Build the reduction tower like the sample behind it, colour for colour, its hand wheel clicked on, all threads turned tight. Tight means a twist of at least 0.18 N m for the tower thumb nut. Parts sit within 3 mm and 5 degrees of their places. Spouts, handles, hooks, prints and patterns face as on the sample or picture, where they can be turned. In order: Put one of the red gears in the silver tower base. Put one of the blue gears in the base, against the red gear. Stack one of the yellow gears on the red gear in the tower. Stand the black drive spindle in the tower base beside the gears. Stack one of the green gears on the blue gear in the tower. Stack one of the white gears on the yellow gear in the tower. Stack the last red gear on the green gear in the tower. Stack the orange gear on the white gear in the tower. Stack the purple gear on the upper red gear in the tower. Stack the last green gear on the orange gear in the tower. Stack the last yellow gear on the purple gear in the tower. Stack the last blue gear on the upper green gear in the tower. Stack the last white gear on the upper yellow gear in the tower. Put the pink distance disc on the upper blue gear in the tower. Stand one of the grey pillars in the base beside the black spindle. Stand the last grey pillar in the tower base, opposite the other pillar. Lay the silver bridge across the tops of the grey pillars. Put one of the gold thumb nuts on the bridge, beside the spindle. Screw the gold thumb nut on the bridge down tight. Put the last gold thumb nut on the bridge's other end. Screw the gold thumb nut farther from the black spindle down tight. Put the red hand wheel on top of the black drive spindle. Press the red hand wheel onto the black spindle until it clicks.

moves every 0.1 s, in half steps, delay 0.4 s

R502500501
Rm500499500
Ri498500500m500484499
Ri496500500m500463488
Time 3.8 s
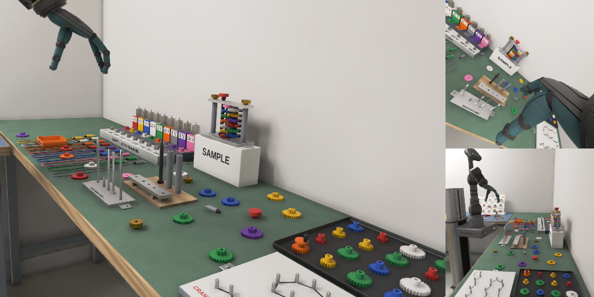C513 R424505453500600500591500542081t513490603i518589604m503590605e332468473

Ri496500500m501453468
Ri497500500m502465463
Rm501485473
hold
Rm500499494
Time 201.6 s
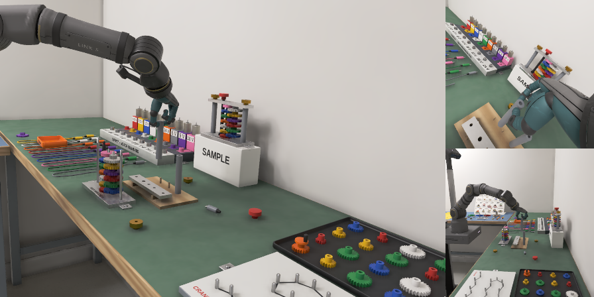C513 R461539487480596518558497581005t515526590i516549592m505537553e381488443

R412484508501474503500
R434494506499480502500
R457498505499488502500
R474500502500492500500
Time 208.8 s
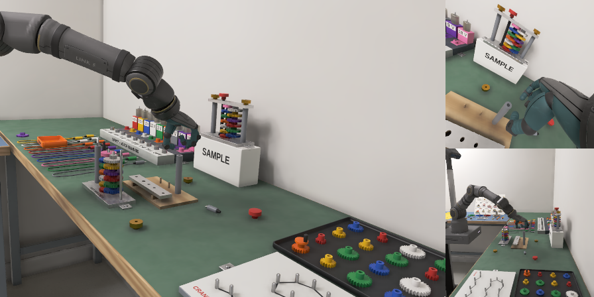C513 R477551473490596524588497547016t514519591i514560592m505536562e383491443

R500508509
R500518518
R499532524
R500540522t500503500i500497500
R500538513t501505500i501495500
R499530506i501495500
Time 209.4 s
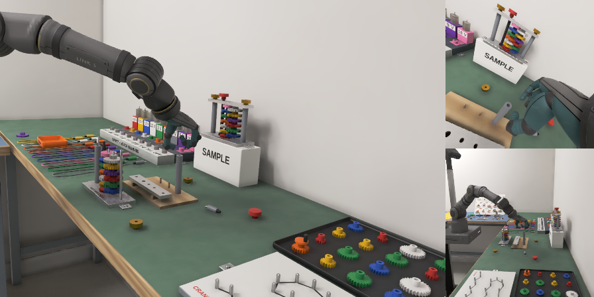C513 R477552474490596525589497546016t514519591i514560592m505536562e384491444

R500518500i501495500
R500508500t500502500i500495500
Ri500495500
Rt500502500i500495500
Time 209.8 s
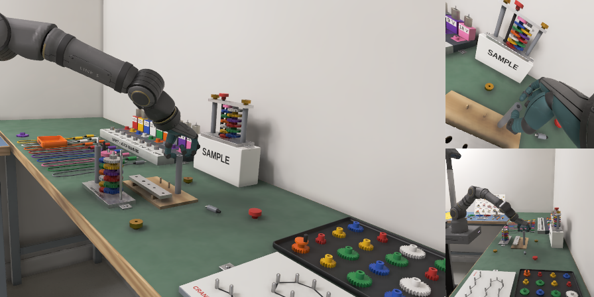C513 R477558478490596524588497547012t514522591i514556592m505536562e385493445

Rt500503500i501495500
Rt500500499i500498499
Rt501503498i501497497m500500498
Ri501496497m500500497
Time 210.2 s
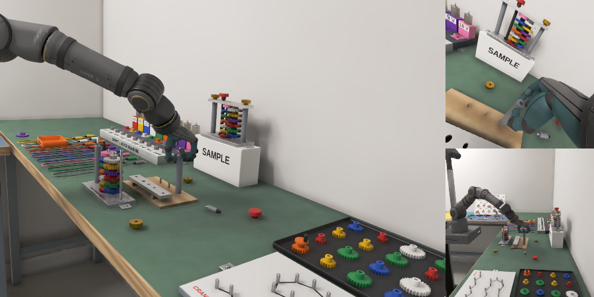C513 R477560478490596525588497547006t514525591i515551592m505536562e385493445

Rt501505498i501495498
Rm500500497
Rm500500497
R500498500t500505498
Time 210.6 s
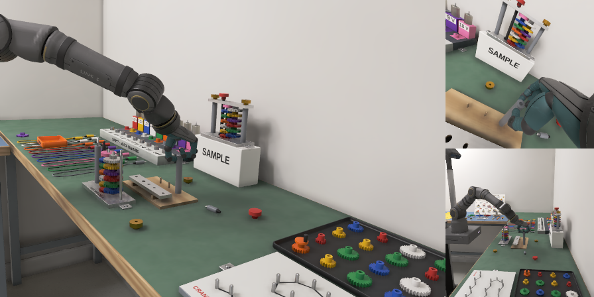C513 R477560478490596524588497547005t515525590i515549591m505536561e385493445

R500490500m500500497
R500480500
R500460500
R496442498m500500498
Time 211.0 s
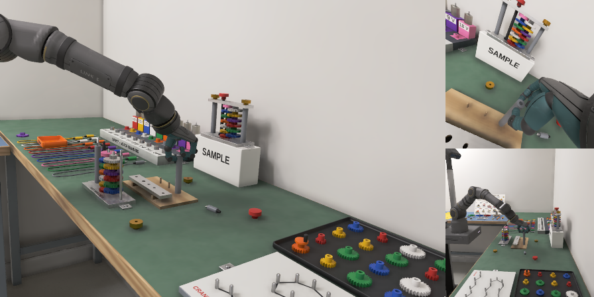C513 R477560478490596524588497547005t515525590i515549592m506536557e385493445

R487430491500496500500
R471426482502492501500
R446428469502484501500m500501499
R427430459500476500500
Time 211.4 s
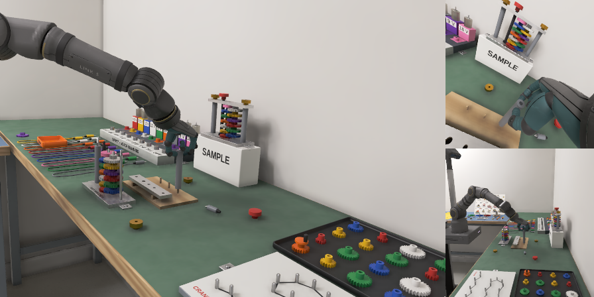C513 R477555478490596525588497547005t515526590i515549592m506536555e385492445

R411432451500468500500
R408434447500466500500
R416442454499470502500
R428452460499474502500
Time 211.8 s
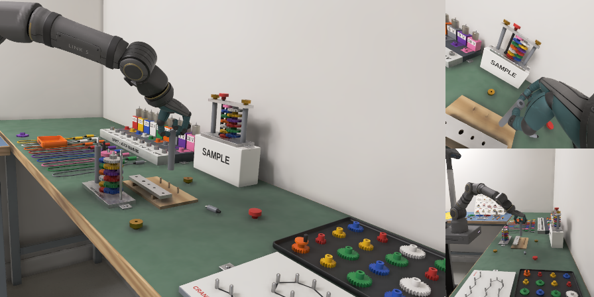C513 R471543474489596524585497552005t515526590i515549592m506537553e379486443

R447464472499480502500
R464474479499486502500
R477484488499492502500
R489490492
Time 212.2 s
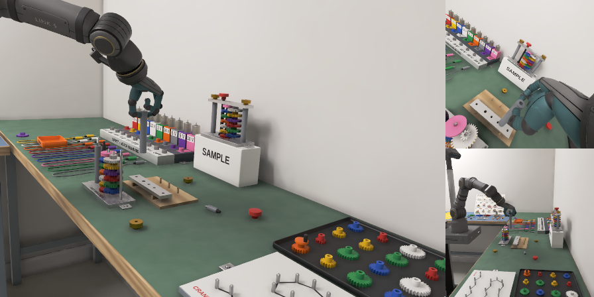C513 R455531465485596522574496567005t515526590i515549592m506537553e368477437

hold
R498498499500498500500
hold
hold
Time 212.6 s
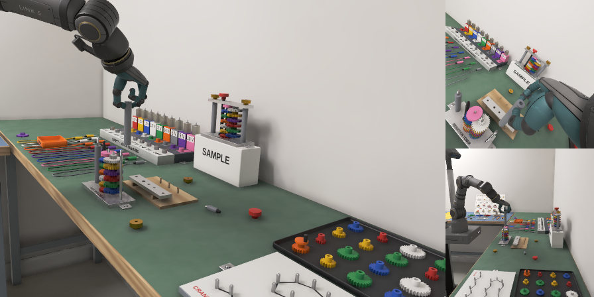C513 R448527462483596520568497573005t515526590i515549592m506537553e363474435

hold
hold
hold
R499500497
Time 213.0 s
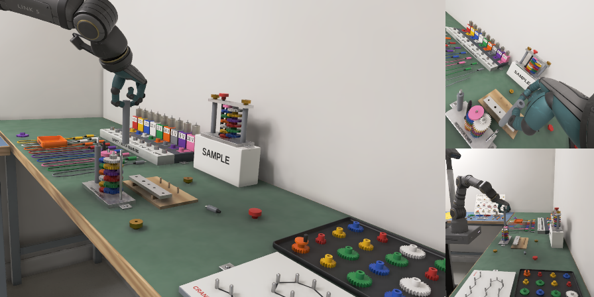C513 R447526461482596520568497574005t515526590i515549592m506537553e363474434

R497502494
R496504491
R494506490503500499500
R494506490
R494504490
R495506493
R497508496
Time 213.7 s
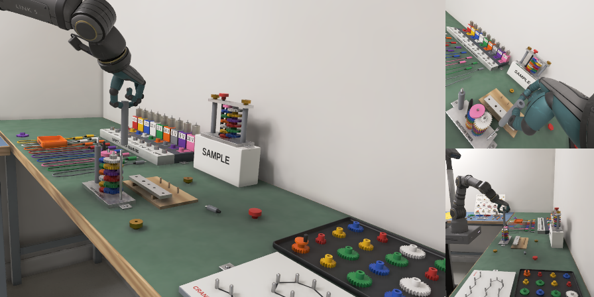C513 R447527460482596520568497574005t515526590i515549592m506537553e362474434

R499510497
R500512500
R500512500
R500512500
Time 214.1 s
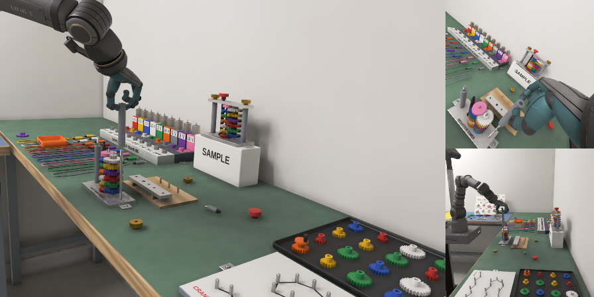C513 R446528459483596521568496574005t515526590i515549592m506537553e361473433

R502510501
hold
hold
hold
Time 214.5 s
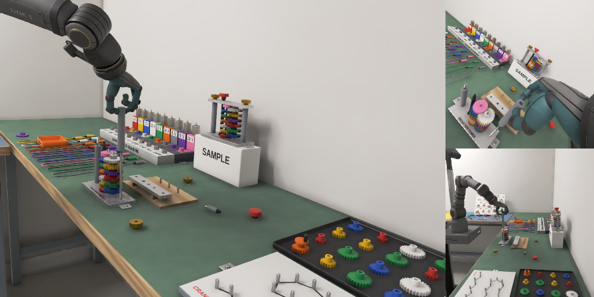C513 R445530459483596521568496574005t515526590i515549592m506537553e361473433

R500506500
R500518500
R500536500
R500554500500498500500
R501570498
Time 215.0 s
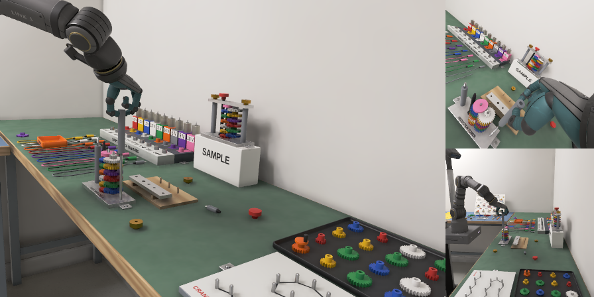C513 R446531459483596521568496574005t515526590i515549592m506537553e362474433

R500582500
R502582501t502504498i501495497e527512509
R502578501
R500564500
